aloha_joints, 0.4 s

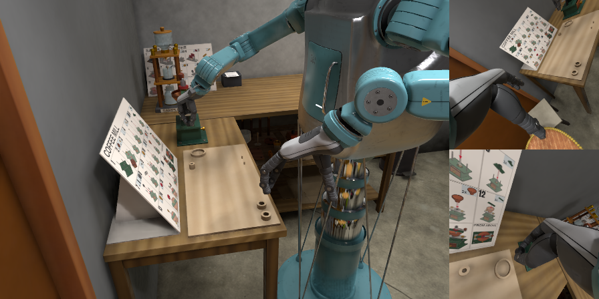R joints 57 43 -73 106 27 -99 107, 484 -273 153, 0 0 -100, 64 -77 0, 5, tips 15 33 124, 15 63 125, 7 45 63. L joints 117 111 -126 138 74 -50 0, 309 350 241, 0 0 -100, -86 50 0, 96, tips 15 12 123, 21 -106 124, 4 -106 125. Torso joints 389. Base. Camera 509 822 588, -12 -88 -46, -99 16 -5
[2.038, 1.938, -2.192, 2.411, 1.292, -0.864, -0.003, 1.00, 0.015, 0.012, 0.123, 0.021, -0.106, 0.124, 0.004, -0.106, 0.125, 0.987, 0.757, -1.268, 1.846, 0.466, -1.734, 1.860, 0.06, 0.015, 0.033, 0.124, 0.015, 0.063, 0.125, 0.007, 0.045, 0.063, 0.389, 0.000, 0.000, 0.000]

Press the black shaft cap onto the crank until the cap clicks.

[2.038, 1.939, -2.191, 2.412, 1.292, -0.866, -0.002, 1.00, 0.015, 0.012, 0.123, 0.021, -0.106, 0.124, 0.004, -0.106, 0.125, 1.079, 1.005, -1.184, 1.943, 0.627, -1.689, 1.709, 0.00, 0.016, 0.043, 0.121, 0.017, 0.053, 0.122, 0.006, 0.045, 0.063, 0.389, 0.000, 0.000, 0.000]
